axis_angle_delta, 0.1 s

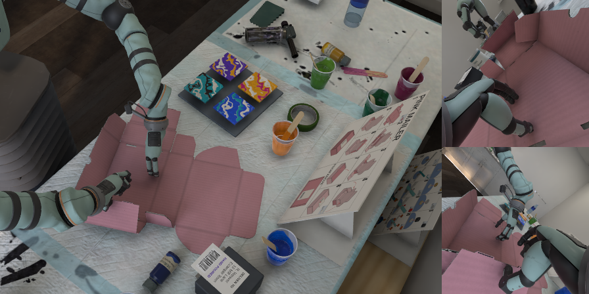R 487 -167 110, 9 22 -97, 36 90 23, 29, tips 13 11 90, 13 69 91, 5 36 62. L 509 -3 15, 0 0 -100, -30 95 0, 48, tips 13 -8 105, 17 -69 105, 3 -69 105. Base. Camera 818 -623 1089, -11 56 -82, 96 26 5

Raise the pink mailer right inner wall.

right position: -0.1 2.8 -0.3; rotation: 0.91 0.37 -0.19 0.2; gripper: 3.0; thumb: 0.0 -0.1 0.0; index: -0.1 0.0 0.0; middle: 0.0 0.0 0.0
left position: -0.1 0.1 -0.9; rotation: -0.99 0.03 0.15 0.3; gripper: 4.9; thumb: 0.0 0.0 0.0; index: 0.0 -0.1 0.0; middle: 0.0 -0.1 0.0
base: 0.0 0.0 0.0
